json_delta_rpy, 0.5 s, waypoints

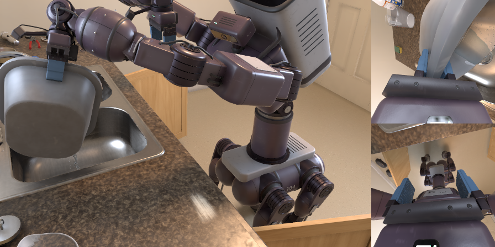R 530 -17 282, 0 0 -100, 0 -100 0, 94. L 891 118 284, 36 57 -73, -2 -78 -62, 23. Camera 962 1016 671, -38 -76 -53, -90 44 0

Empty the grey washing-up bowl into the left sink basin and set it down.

{"right": {"position": {"x": -0.6, "y": -0.2, "z": 0.5}}, "left": {"position": {"x": -6.6, "y": -26.4, "z": -0.8}, "rotation": {"roll": 5.4, "pitch": -2.0, "yaw": -1.5}, "grip": 0.00}}
